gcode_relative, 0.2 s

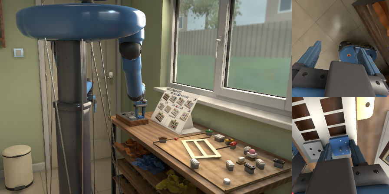R 613 -60 60, 0 0 -100, 78 -62 0, 47. L 535 350 77, 0 0 -100, 0 -100 0, 94. Base. Camera -1059 -737 548, 92 35 -18, 36 -93 2

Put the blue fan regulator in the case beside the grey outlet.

T1 G91 G1 X0.0 Y0.0 Z0.0 A0.0 B0.0 C0.0 S55.1
